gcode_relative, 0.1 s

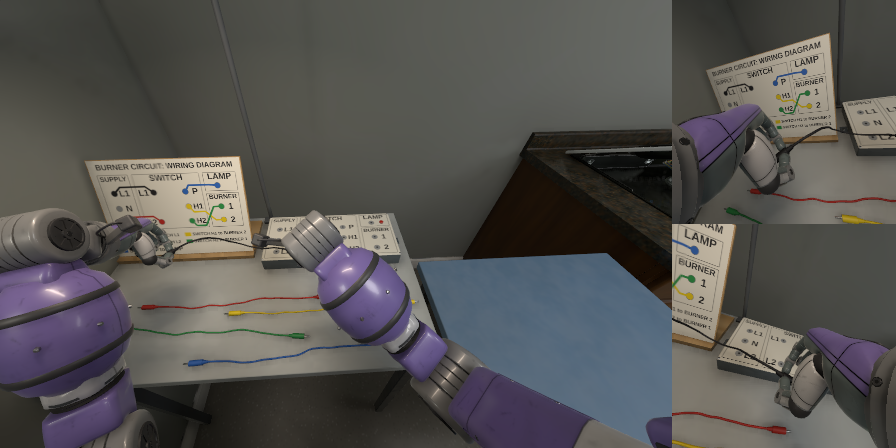R 467 52 131, 7 22 -97, 98 -21 2, 0, tips 17 36 106, 20 57 108, 6 45 62, -10 43 56. L 442 326 181, 11 -24 -96, -91 -42 0, 1, tips 18 -34 106, 19 -56 108, 6 -45 62, -10 -43 55. Base. Head -3 44. Camera 118 -5 570, 72 -4 -69, -5 -100 0

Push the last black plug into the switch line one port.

T1 G91 G1 X7.6 Y-0.2 Z7.6 A3.5 B-1.1 C-1.6 S0.6
T2 G91 G1 X13.2 Y-17.5 Z1.0 A-3.6 B-1.6 C0.3 S0.0
T2 M100 (thumb) -1.1 -1.7 -0.6
